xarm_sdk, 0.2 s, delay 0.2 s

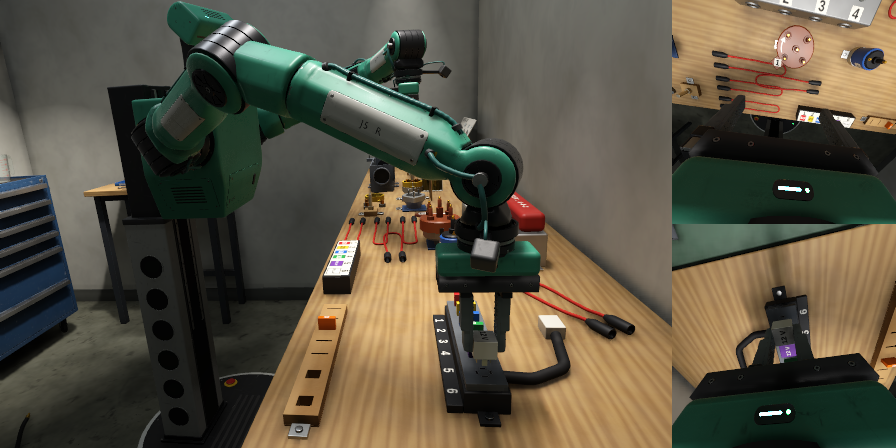R 668 -636 85, 0 1 -100, -100 -1 0, 27. L 589 19 296, 0 0 -100, 0 -100 0, 110. Base. Camera 581 -1149 377, -16 95 -26, 99 15 -7
right.set_servo_cartesian([667.8, -635.8, 85.0, 179.9, 0.3, -89.6])
right.set_gripper_position(206)
left.set_servo_cartesian([589.1, 19.0, 296.5, -179.9, 0.1, 0.0])
left.set_gripper_position(850)
base.move(0.0, 0.0, 0.0)

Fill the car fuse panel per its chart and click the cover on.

right.set_servo_cartesian([667.5, -636.2, 72.4, 179.9, 0.3, -89.6])
right.set_gripper_position(0)
left.set_servo_cartesian([589.0, 18.6, 296.4, -179.8, 0.2, 0.0])
